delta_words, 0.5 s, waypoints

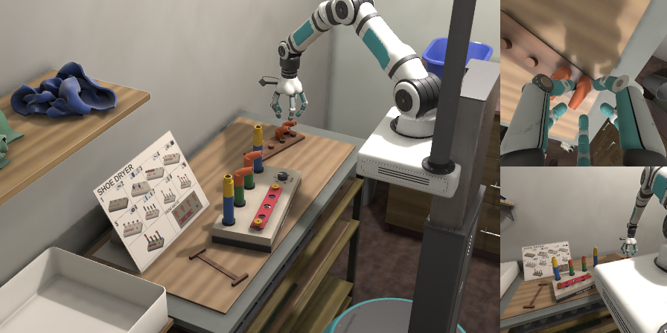R 141 1262 2401, -1 100 -3, 87 3 50, 59, tips 0 -37 147, 36 -12 147, 22 31 146, -22 31 147, -36 -12 147. Base. Camera 1370, 0 53 85, 100 0 0

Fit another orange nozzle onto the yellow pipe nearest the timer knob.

R left 3 down 50 close 19t500510500i490504500m495493500r506492500l510503500
